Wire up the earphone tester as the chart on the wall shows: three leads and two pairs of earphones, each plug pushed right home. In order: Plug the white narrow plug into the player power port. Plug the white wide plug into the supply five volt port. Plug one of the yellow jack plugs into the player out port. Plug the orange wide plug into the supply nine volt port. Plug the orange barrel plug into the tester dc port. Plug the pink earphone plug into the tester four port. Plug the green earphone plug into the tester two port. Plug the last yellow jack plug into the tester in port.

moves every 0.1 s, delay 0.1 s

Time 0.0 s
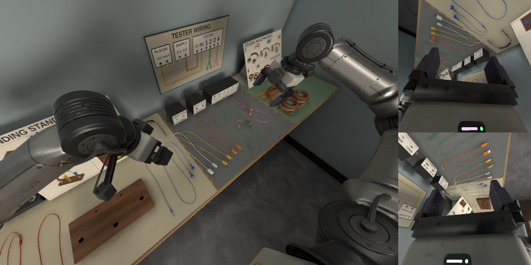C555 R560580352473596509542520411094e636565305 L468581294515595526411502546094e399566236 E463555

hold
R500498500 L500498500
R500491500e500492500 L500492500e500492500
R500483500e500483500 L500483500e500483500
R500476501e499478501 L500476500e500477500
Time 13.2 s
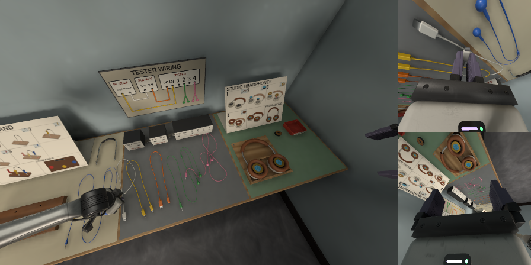C554 R619581291484596523480520404094e651565208 L404673280490597520426479564012e352588227 E500554

L487495526499538510500
L487496526499537510500
L487496526499537511500
L488496527499537512500
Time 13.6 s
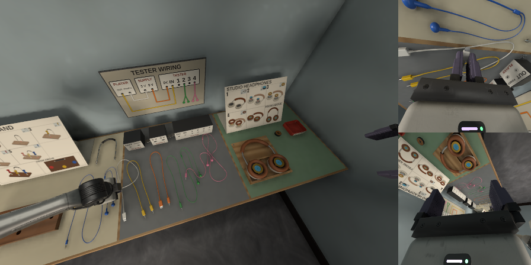C554 R619581291484596523480520404094e652565208 L398671292487596526481472594012e352586231 E500554

L494496532497536511500
L500495538496535509500e509498526
L509495545494533507500
L515495551493532505500
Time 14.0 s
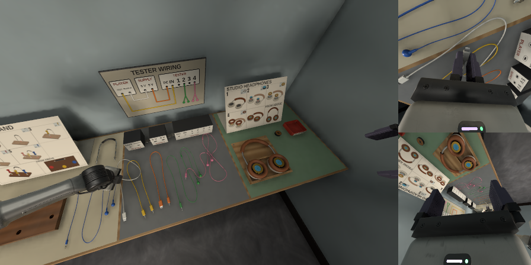C554 R619581291484596523480520404094e652565208 L397669308488596527533479592012e356586241 E500554

L521496554492532504500
L522496553493531503500
L519496547494526502500
L514496538495521501500
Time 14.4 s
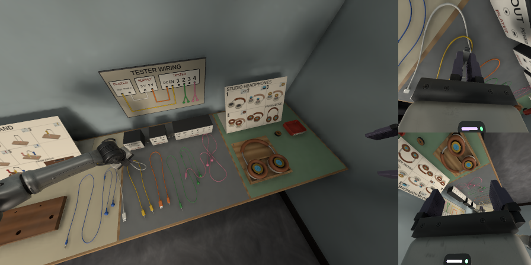C554 R619581291484596523480520404094e651565208 L405667327493598521567489574012e364587255 E500554

L509497524497514501500
L505499511499508501500
L501501503
hold
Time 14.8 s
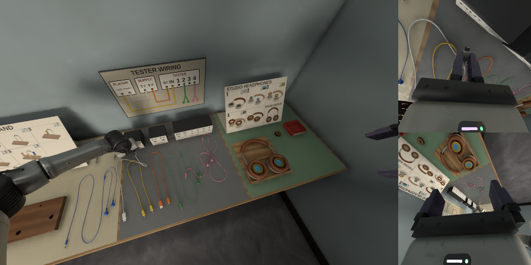C554 R619581291484596523480520404094e651565208 L409666336495598518579493561012e371587264 E500554

L500500500
hold
hold
L500500500
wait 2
L501503502498505500500
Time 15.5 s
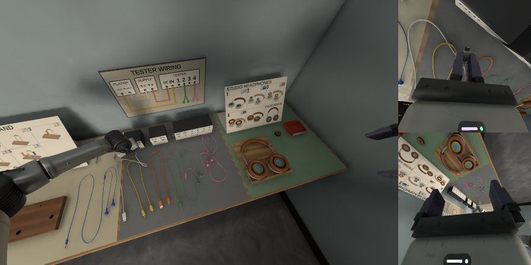C554 R619581291484596523480520404094e651565208 L409666336495598518579493561012e371588265 E500554

L503506505495511500500
L505511511490521500500
L507514515487527499500
L505513516489523499500
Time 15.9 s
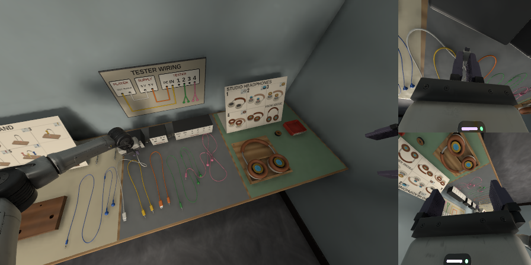C554 R619581291484596523480520404094e652565208 L410671341499600506592499538012e378590271 E500554

L502508514494514499500
L498504511498506500500
L497501509
L498500509
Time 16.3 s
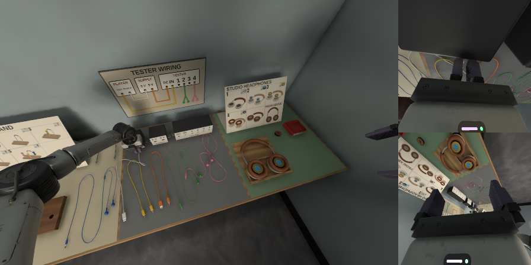C554 R619581291484596523480520404094e652565208 L410673345500600500597500526012e385593276 E500554

L498500508
L498499507
L498499506
hold
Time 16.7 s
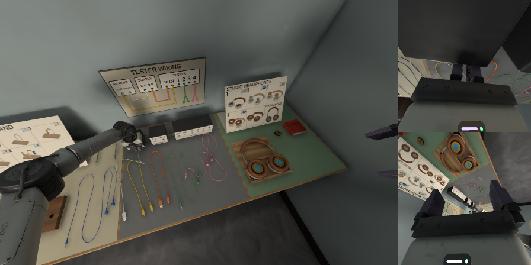C554 R619581291484596523480520404094e651565209 L410673347500600499597500526012e386593277 E500554

hold
hold
L499499506
L498499507
L498499508
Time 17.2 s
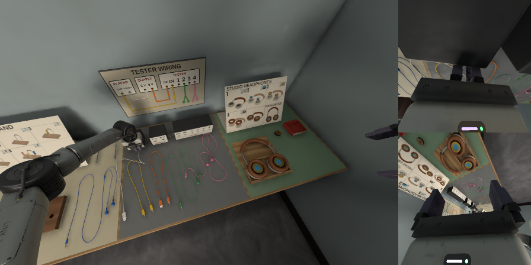C554 R619581291484596523480520404094e651565209 L410673348500600499596500526012e387593277 E500554

L498499508
hold
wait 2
L498499509
hold
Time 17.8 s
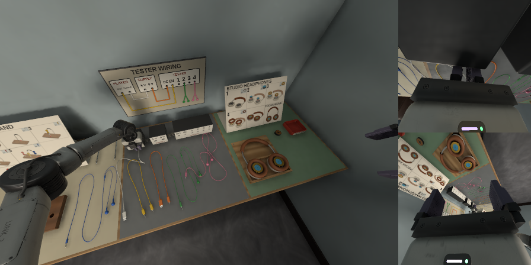C554 R619581291484596523480519404094e651565209 L410673348500600498597500526012e388593278 E500554

L498499508
L499499504
L500500500
L501500499
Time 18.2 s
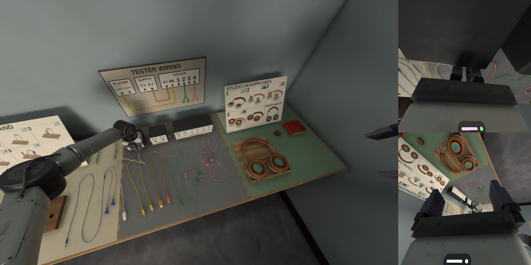C554 R619581291484596523480520404094e651565209 L410673348500600499596500526012e387593277 E500554

hold
L501499499
hold
L501499499500500500515
hold
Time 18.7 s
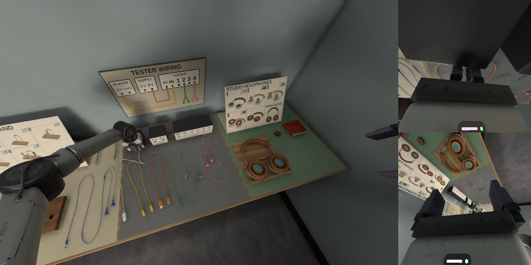C554 R619581291484596523480520404094e652565208 L410673348500600500596500526012e386593277 E500554

hold
hold
hold
hold
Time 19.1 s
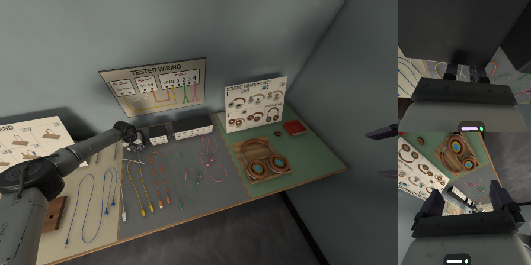C554 R619581291484596523480520404094e652565208 L410673347500600500596500526027e386593277 E500554

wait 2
L500499499500500500512
L500496498
L501489494500498500500
L501484490501495500500
L501483483502487500500
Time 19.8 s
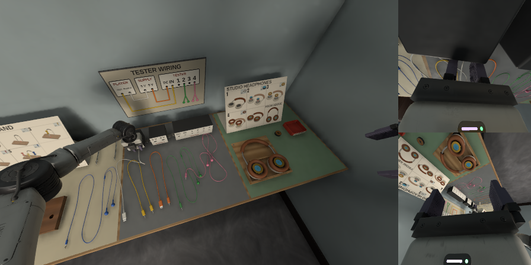C554 R619581291484596523480520404094e651565208 L410670346500600501596500528034e383590275 E500554

L501486476504478500500e476485483
L501489471506470500500
L501493469507465500500
L501496468507462499500
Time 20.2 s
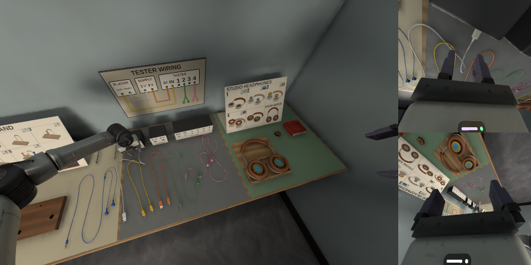C554 R619581291484596523480520404094e652565208 L411665337499600506584498554039e375586268 E500554

L501496468508461497500
L500495468509461496500
L500496467509462495500
L500496467509462494500
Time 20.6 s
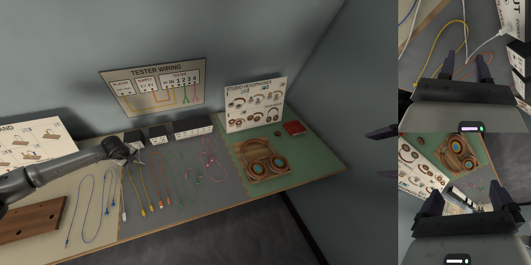C554 R619581291484596523480520404094e652565208 L411662322495598518536485592039e363585254 E500554

L501496467509462493500
L501496468509462492500
L500498468508462492500
L500501467506462491500
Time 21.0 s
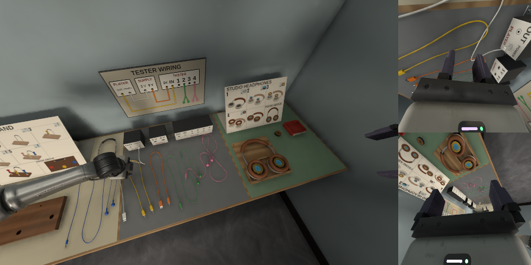C554 R619581291484596523480520404094e652565208 L411661308492596528481471594039e357587243 E500554

L501504466504462489500e492501481
L501506465502462489500
L500507465501462489500
L501507465501462489500
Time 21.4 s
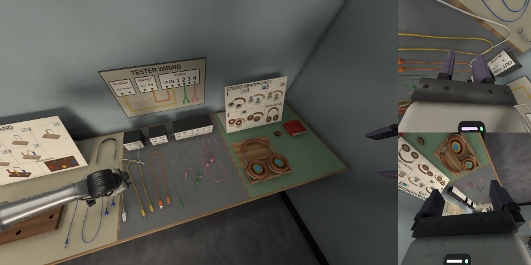C554 R619580291484596523480520404094e652565208 L411662293491595529431473567039e354587235 E500554

L501508466501462490500
L501508466501462490500
L501507465501462490500
L500507465501462491500
